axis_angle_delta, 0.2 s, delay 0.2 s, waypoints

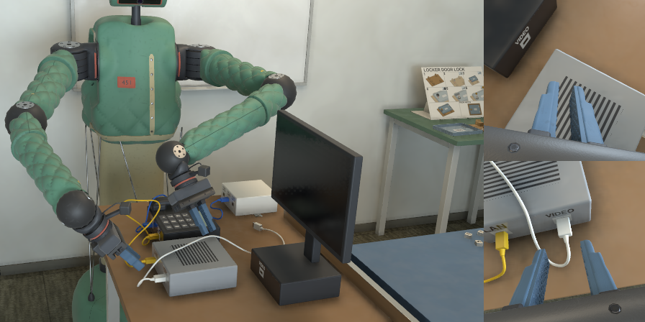R 1064 -98 90, -8 67 -73, 99 11 0, 36. L 1014 89 142, 49 38 -78, 43 -89 -16, 14. Base. Camera 2467 -238 828, -91 26 -32, 25 97 5

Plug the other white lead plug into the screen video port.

right position: 0.1 -0.2 0.1; rotation: 0.64 0.09 -0.76 0.6
left position: 0.1 0.0 0.3; rotation: 0.18 0.95 -0.27 0.3
base: 0.0 0.0 0.0
